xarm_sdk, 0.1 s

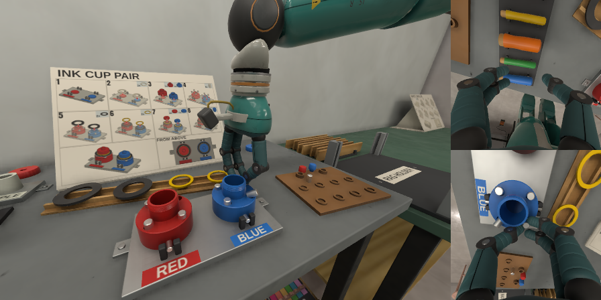R 417 -168 63, 7 1 -100, 98 21 7, 1, tips 0 -11 145, 12 10 147, -12 4 145. L 396 248 114, -1 2 -100, 29 -96 -2, 53, tips 0 36 146, 12 -35 146, -12 -35 146. Base. Head -23 20. Camera 193 -37 209, 86 -37 -34, -40 -92 0
right.set_servo_cartesian([416.8, -167.7, 63.5, 175.9, 0.4, 102.0])
right.set_gripper_position(8)
right.move_thumb(0.0, -11.0, 145.0)
right.move_index(11.5, 10.3, 146.8)
right.move_middle(-11.5, 4.4, 144.8)
left.set_servo_cartesian([395.9, 248.3, 114.5, -178.7, 0.1, 17.1])
left.set_gripper_position(361)
left.move_thumb(0.0, 35.8, 145.6)
left.move_index(11.5, -35.1, 146.2)
left.move_middle(-11.5, -34.5, 146.4)
base.move(0.0, 0.0, 0.0)
head.move(-23.4, 20.0)

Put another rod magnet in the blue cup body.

right.set_servo_cartesian([416.7, -167.7, 63.7, 176.2, 0.8, 102.5])
right.set_gripper_position(0)
right.move_thumb(0.0, -9.9, 145.0)
right.move_index(11.5, 9.3, 146.8)
right.move_middle(-11.5, 4.7, 145.3)
left.set_gripper_position(360)
left.move_thumb(0.0, 36.4, 145.5)
left.move_index(11.5, -35.7, 146.2)
left.move_middle(-11.5, -34.7, 146.4)
base.move(0.0, 0.2, 0.0)
head.move(-23.3, 20.0)
